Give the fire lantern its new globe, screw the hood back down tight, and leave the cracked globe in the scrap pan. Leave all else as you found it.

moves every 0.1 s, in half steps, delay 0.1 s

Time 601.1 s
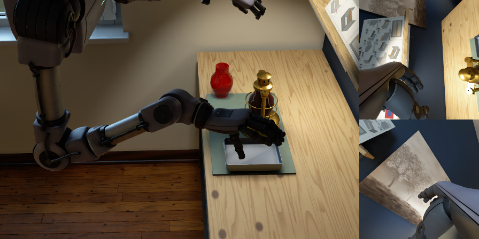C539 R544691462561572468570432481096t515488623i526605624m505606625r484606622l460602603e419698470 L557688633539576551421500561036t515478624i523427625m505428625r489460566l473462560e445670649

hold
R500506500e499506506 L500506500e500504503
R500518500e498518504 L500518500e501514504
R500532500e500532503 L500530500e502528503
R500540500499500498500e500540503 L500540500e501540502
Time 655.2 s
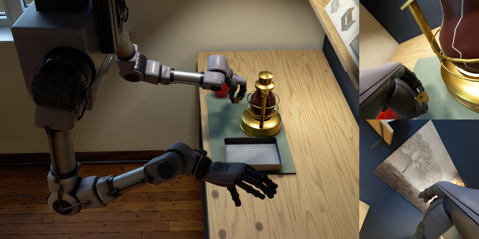C539 R544734462562572468570431481096t515488623i526605624m505606625r484606622l460602603e419742471 L550794649500600499426499433019t515471624i522436625m505438625r488457555l472460551e451734620

L502550499
L502536499t501492498i500505499m500503499
Lt499500500i500501500m500501500
Lt500501500i500499500m500499500
L500502500
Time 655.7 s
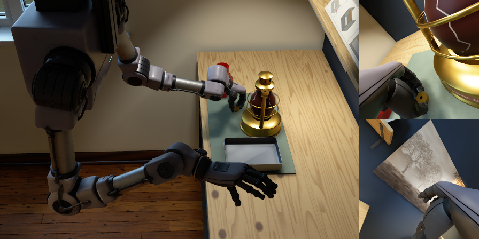C539 R544734462562572468570431481096t515488623i526605624m505606625r484606622l460602603e419742471 L550803649500600500426500433021t514473624i522435626m505438625r488457555l472460551e454735616

Lt501500500i500499500m500499500
Li500498500m500498500
Lt500504500i500495500m500494500
Lt500507500i501494500m500492500r500502504l500501504
Lt500505500r500501505
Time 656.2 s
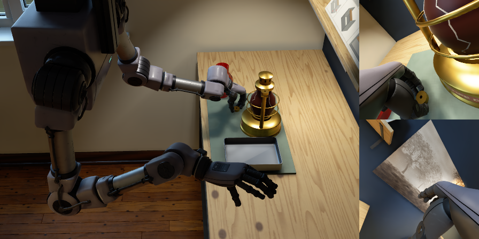C539 R544734462562572468570431481096t515488623i526605624m505606625r484606622l460602603e419742471 L550803649500600500426500433028t515475624i522431626m505433625r488457556l472460551e454735616

Lr500501505l500501505
Lr500501505l500501504
Lm500499500r500501505l500501504
Lr500501504
hold
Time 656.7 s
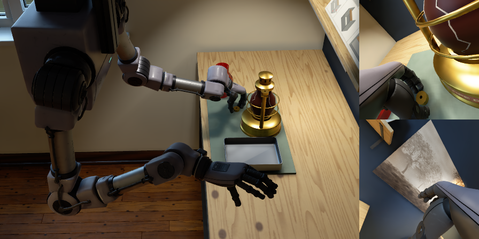C539 R544734462562572468570431481096t515488623i526605624m505606625r484606622l460602603e419742471 L550803649500600500426500433036t515479624i523428626m505428625r489459564l473462559e454735615

hold
L500476500
L496450498500504500500
L487426492500516500500
L475416484500528500500
L470410477498536501500
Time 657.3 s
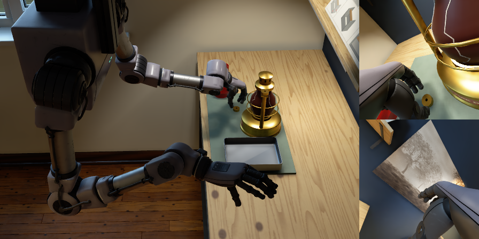C539 R544734462562572468570431481096t515488623i526605624m505606625r484606622l460602603e419742471 L550794648501600500423501436036t515479624i523428626m505428625r489460566l473462559e450734620

L471414474498538501500
L478420474498540501500
L483426470498540501500
L487428470498542501500
L491434472498540501500
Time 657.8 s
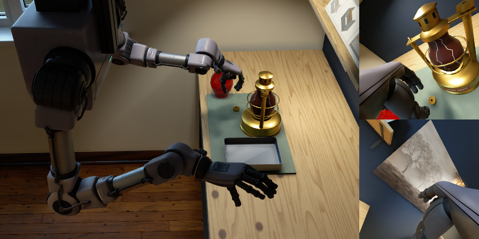C539 R544734462562572468570431481096t515488623i526605624m505606625r484606622l460602603e419742471 L543773641500600500406500465036t515479624i523428626m505428625r489460566l473462559e438724637

L496440471498540501500
L499440468498542501500
L502446469498540501500
L507450470499540498500
L512456469499540498500
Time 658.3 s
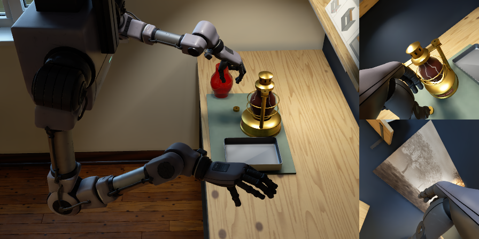C539 R544734462562572468570431481096t515488623i526605624m505606625r484606622l460602603e419742471 L542757633500600500400500500036t515479624i523428626m505428625r489460566l473462559e438707654

L516460468498540501500
L521464467498540501500
L524468465498540501500
L526474468500538500500
L531478467500540500500
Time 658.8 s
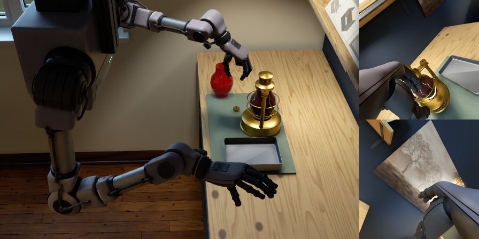C539 R544734462562572468570431481096t515488623i526605624m505606625r484606622l460602603e419742471 L546747625500600500406500535036t515479624i523428626m505428625r489460566l473462559e445701658

L535482467500540500500
L538484464500538500500
L543488463500538500500
L547494463500540500500
L551500462500540500500
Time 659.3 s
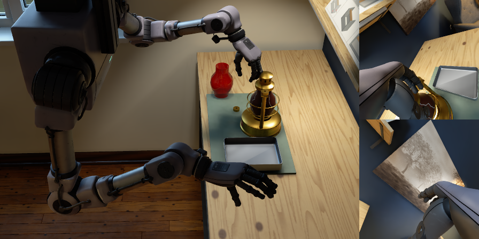C539 R544734462561572467570431481096t515488623i526605624m505606625r484606622l460602603e419742471 L555743616500600500424500566036t515479624i523428626m505428625r489460566l473462559e461714644

L557506463500540500500
L555508464500536500500
L549508469500530500500
L528506481502518499500
L512502493
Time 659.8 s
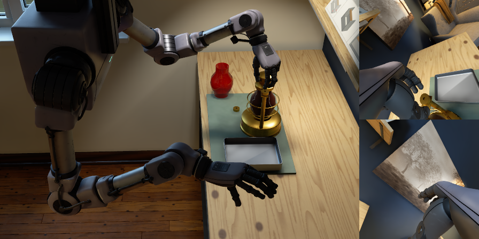C539 R544734462562572467570431481096t515488623i526605624m505606625r484606622l460602603e419742471 L569744607500600499450500587036t515479624i523428626m505428625r489460566l473462559e483719624

hold
hold
L500516500t500499500i500501500m500501500
L499530498
L497538500t500499500
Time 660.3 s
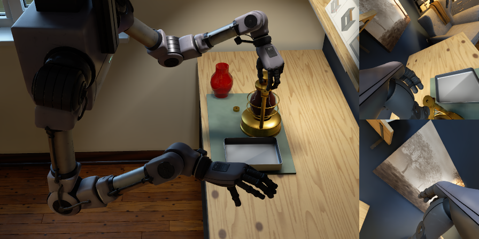C539 R544734462562572468570431481096t515488623i526605624m505606625r484606622l460602603e419742471 L570745606500600500453500588036t515479624i523428626m505428625r489460566l473462559e485719621

L500534500500500500500
L500520500
hold
L500500500
Lt500498500i500502500m500501500
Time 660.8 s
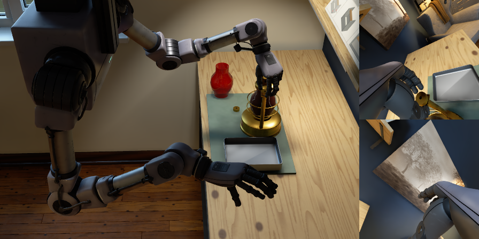C539 R544734462562572468570431481096t515488623i526605624m505606625r484606622l460602603e419742471 L570751606500600500453500588034t515478624i523429626m505429625r489460566l473462559e483721620

Lt500495500i499506500m500505500
L500500500t500492500m500508500
Lt500495500i499506500
Lt500498500i499506500m500505500
Lt500497499i500502499m500501499
Lt501490497i500504498m500503498r500500498l500500499
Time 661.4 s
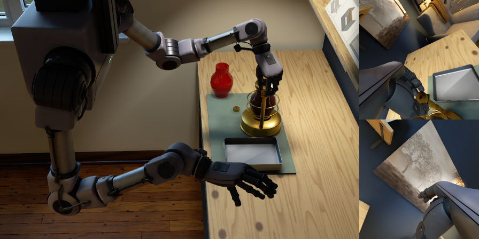C539 R544734462562572468570431481096t515488623i526605624m505606625r484606622l460602603e419742471 L570751606500600500453500588022t515473625i522436626m505436626r489460566l473462559e483721620

Lt502483495i499507497m500506497r500500497l500500497
Lt502483495i499509498m500507498r500500497
L500500500500498500500r500500497l500500498
Lr500500497l500500498
Li499509497m500507497r500500497l500500498
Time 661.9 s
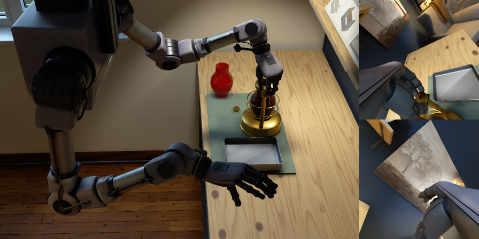C539 R544734462562572468570431481096t515488623i526605624m505606625r484606622l460602603e419742471 L570752606500600500452500588020t515471624i522436626m505436625r489460562l473462556e483721620

L500500500500494500500r500499497l500500498
L500500500500456500500
L500500500501412502500r500499497l500499498
L499500498500388500500
L500500497499390498500
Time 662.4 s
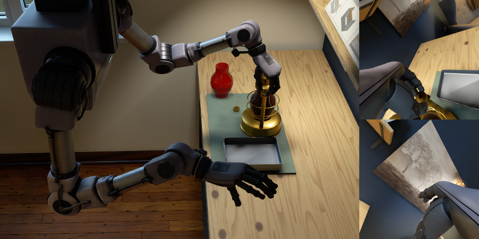C539 R544734462561572468570431481096t515488623i526605624m505606625r484606622l460602603e419742471 L570752606499600500421499562020t515471624i522436625m505436625r488458557l473462553e478725620

L500500500499428498500r500499499l500499499
L500500500
L500500500503494500500
hold
hold
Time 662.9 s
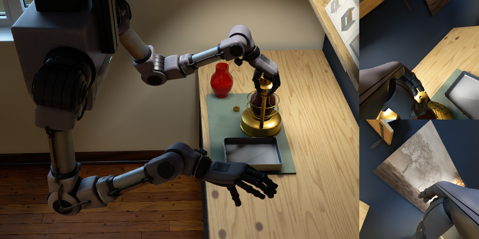C539 R544734462562572468570431481096t515488623i526605624m505606625r484606622l460602603e419742471 L570752606500600500403500524020t514471624i522436625m505436625r488457556l472460552e471732611

L500500500500478500500
L500500500500454500500t503486496i499508498m500506498l500499499
L502500499500442500500
L502500499500446500500t502490498i500506499m500504499
L500500500500464500500t500496499i500502499m500501499l500501500
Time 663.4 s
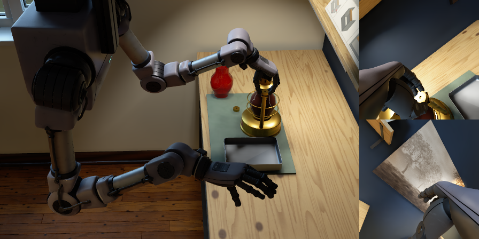C539 R544734462562572468570431481096t515488623i526605624m505606625r484606622l460602603e419742471 L570752606500600500400500494020t515471624i522436625m505436625r488457556l472460551e471734603

L500500500501494502500t499500500i500500499m500499500l500501501
L500500500501544502500i500499500
L501498502500588500500t500501500
L500498503500610500500i500499500m500499500
L500498500500616500500t501502500i500498500m500498500
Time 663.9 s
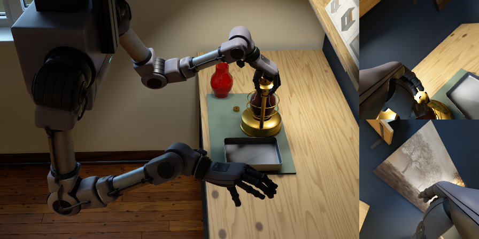C539 R544734462562572468570431481096t515488623i526605624m505606625r484606622l460602603e419742471 L570752606499600501403499524024t514473624i522434626m505434625r488457556l472460552e472733607

L499500498497616500500t501502500i500498500
L500498500497610500500t501498500i500502500m500501500r500503511l501502508
L500496503496572498500t500495500i499506500m500504500
L500498500497528500500t500495500m500504500r500501508
Lt499500500i500501500m500505500
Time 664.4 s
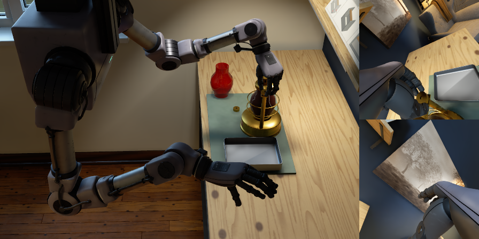C539 R544734462562572468570431481096t515488623i526605624m505606625r484606622l460602603e419742471 L570751606500600500451500587022t515473625i522435626m505435625r489460565l473463559e483722620

L500500500500494500500t500497499i500503499m500501499
L500500500500456500500t501491497i500505498m500503498r500500498l500500498
L500502500500412500500t502486496i499507498m500505498r500500497
L500502500500390500500m500506498r500500497l500500497
L502500499500384500500i499508498r500500497
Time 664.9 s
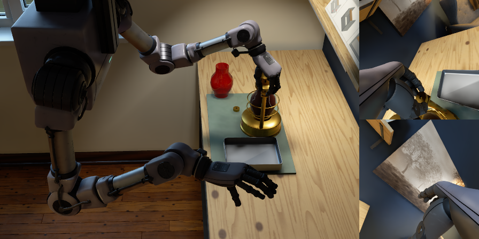C539 R544734462561572468570431481096t515488623i526605624m505606625r484606622l460602603e419742471 L570752606499600500421499561020t515471624i522436625m505435625r489460564l473463558e477725619

L502500499500384500500r500500497l500500498
L502500499500388500500t501491498i500506498m500504498
L502500499502430499500t500497500i500502500m500501500r500500501l500500501
L500500500502480499500t500500499i500499500m500499500r500500502
L498500501503542500500t501500500l500500501
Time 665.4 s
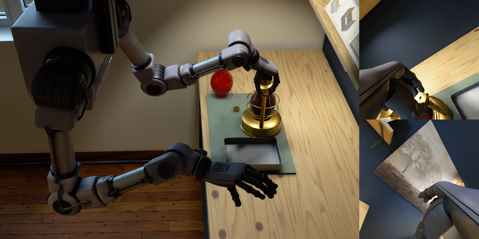C539 R544734462562572468570431481096t515488623i526605624m505606625r484606622l460602603e419742471 L571751605500600499401500484021t514472624i522436626m505435625r489460562l473463556e472735600

L498500501503586500500t501500500i500498500m500499500
L498498501500610500500t500501500m500499500
L501498502500618500500t500502500i500498500m500498500
L501498502498618501500i500498500m500498500
L500498500497610500500t500499500i500502499m500502500r500500503l500500503
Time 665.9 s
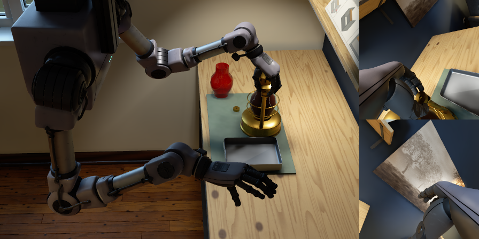C539 R544734462562572468570431481096t515488623i526605624m505606625r484606622l460602603e419742471 L570752606500600501420499560026t515474624i522433626m505433625r489460563l473463557e474728616

L500498500496572498500t500495500i500502499m500505500
L500498500i500501500
Lt500501500i500499500m500505500
L499500498500494500500t500496499i500501500m500501499
L500500500501456502500t501490498i500504499m500503498r500500497l500500498
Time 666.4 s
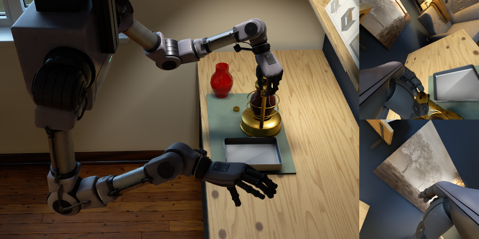C539 R544734462562572468570431481096t515488623i526605624m505606625r484606622l460602603e419742471 L570751606500600500451500587023t515474625i522434625m505437626r489460566l473463560e483721620

L500502500500412503500
L500502497498388501500r500500497l500500497
L500500497499386498500t501491497i500504499m500505498r500500497
L502500496500382497500t502489497i500505499l500500498
L502500496502388499500t502491498i500504499m500504499
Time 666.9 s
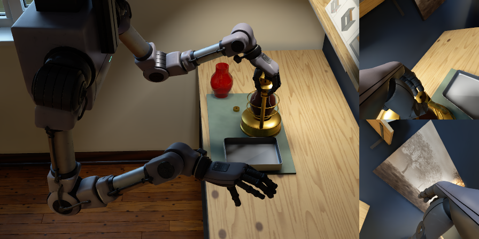C539 R544734462561572468570431481096t515488623i526605624m505606625r484606622l460602603e419742471 L570751606499600499403500525021t515471624i522435625m505436625r489460561l473463556e473730614

L502500496502430499500t501497500i500501500m500501500r500500501l500500501
L502500499502480499500t500501500i500499500m500499500
L500500500503540500500
L500498500501586502500i500498500m500499500r500500501
L500498503500612500500t500501500i500498500m500499500
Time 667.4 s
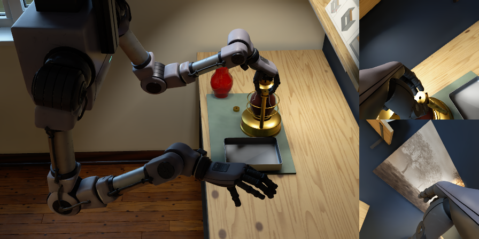C539 R544734462562572468570431481096t515488623i526605624m505606625r484606622l460602603e419742471 L570752605500600500400500504024t514473624i522434625m505435625r489460562l473463557e471734602

L500498503499618498500t500502500i500497500m500498500
L498498501499616498500i500499500
L500498500497608500500t501498500i500501500m500501500r500500504l500500503
L501498502497572500500t501495500i500504500m500504500
Lm500505500l500500502
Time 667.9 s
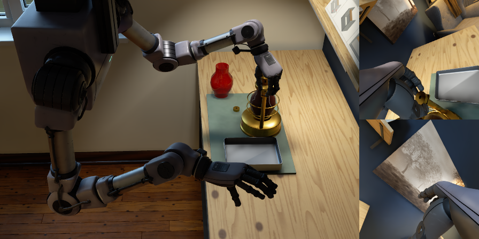C539 R544734462562572468570431481096t515488623i526605624m505606625r484606622l460602603e419742471 L570752606500600500447500585025t515473624i522433625m505434625r489460565l473463559e481723620

Lt500501500i500504500m500505500
L499500498500494500500t500497499i500501500m500501499
L500500500501456502500t501491498i500502499m500502498r500500498l500500498
L497502500501412502500t501487497i500503499m500503498r500500497
L499502498500390500500t501490498r500500497l500500497
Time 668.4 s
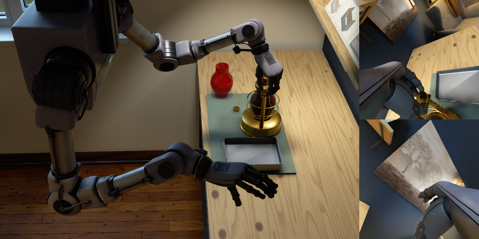C539 R544734462562572468570431481096t515488623i526605624m505606625r484606622l460602603e419742471 L570751606499600501435499576021t515471624i522434625m505436625r489460565l473463559e481723620

L500500497499384498500t502491498i500505499m500504499r500500497
L502500496499382498500t503490497i500506498m500505498r500500497l500500498
L502500496499390498500t502492498i500505499m500504499
L502500496502430499500t500497500i500501500m500501500r500500501l500500501
L500500497503480500500t500499500i500499500m500499500r500500502
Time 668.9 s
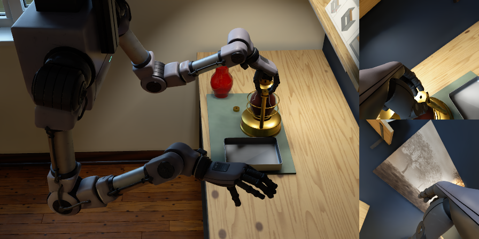C539 R544734462561572468570431481096t515488623i526605624m505606625r484606622l460602603e419742471 L570751606500600499401500488020t514471624i522435625m505437625r489460561l473463556e471734603

L502500499503542500500t501500500i500498500m500499500
L500498500500586500500t501500500m500499500
L498498501500610500500t501501500i500498500m500499500
L498498501500618500500t500502499i500498500m500498499
L500498500497618500500i500499500
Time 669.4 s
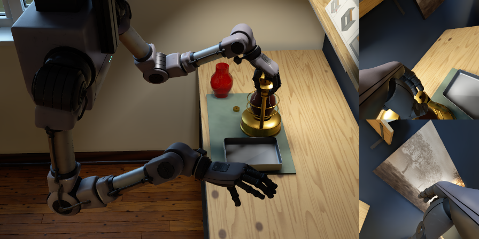C539 R544734462562572468570431481096t515488623i526605624m505606625r484606622l460602603e419742471 L570752606499600501410499543025t514473625i522432625m505434625r489460563l473463557e473731612

L501498502497610500500t501497500i500501500m500501500r500500504l500500502
L501498502497570500500i500504500m500503501
L500498500497526500500l500500502
L499500498t500501500i500504500m500504500
Li500504500m500499500
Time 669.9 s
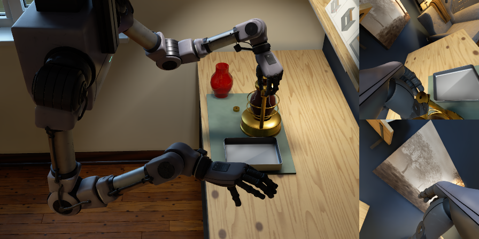C539 R544734462562572468570431481096t515488623i526605624m505606625r484606622l460602603e419742471 L570751606500600500451500587023t515472625i522434625m505435625r489460566l473463559e483721620

Lt500496499i500501500m500501499r500500499
Lt501490498i500501499m500503499r500500498l500500498
L498500501500492500500r500500497
L500500500500454500500t501491498i500503499m500504499r500500497l500500497
L502500499500412500500m500505498r500500497
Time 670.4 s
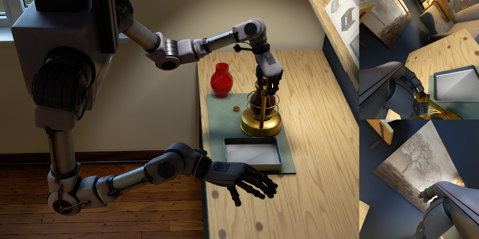C539 R544734462562572468570431481096t515488623i526605624m505606625r484606622l460602603e419742471 L570751606500600500447500585021t515471624i522435625m505435625r489460564l473463558e483722620

L500500497500388500500r500500497l500500498
L502500499500382500500t501491498i500504499r500500497l500500498
L503500500500384500500t501489497i500505499m500506498r500500497l500500498
L502500499502392499500t501491498i500504499m500505499
L502500499503432500500t500497500i500501500m500501500r500500501l500500501
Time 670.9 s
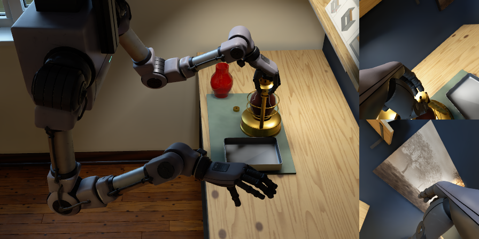C539 R544734462561572468570431481096t515488623i526605624m505606625r484606622l460602603e419742471 L570751605500600498400500503020t515471624i522436625m505435625r489460559l473463554e472733608

L502500499503482500500t500501500i500499500m500499500r500500502
L501500502503542500500
L500500503503588500500i500498500m500499500
L500498503500612500500t500501500i500498500m500498500
L500496503500618500500t500502500i500497500m500497500
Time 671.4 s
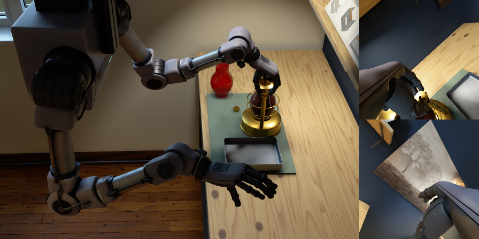C539 R544734462561572468570431481096t515488623i526605624m505606625r484606622l460602603e419742471 L570752605499600501402499522024t515473624i522434625m505434625r489460561l473463555e472733607

L498498501497620500500m500498500
L500500500497612500500t500497500i500501500m500502500r500500505l500500504
L500498500497570500500t500494500i500504500m500505500
Lm500505500r500500504
L499500498498506501500t500500499i500504500m500505500
